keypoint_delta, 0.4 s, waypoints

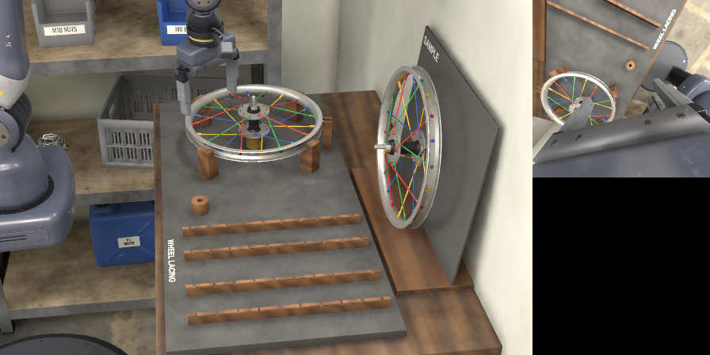R -112 751 1394, 1 100 3, -70 2 -71, 110. Base. Camera 1036, 0 56 83, 100 0 0

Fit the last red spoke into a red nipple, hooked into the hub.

R491499488499503492495497496 B500500500
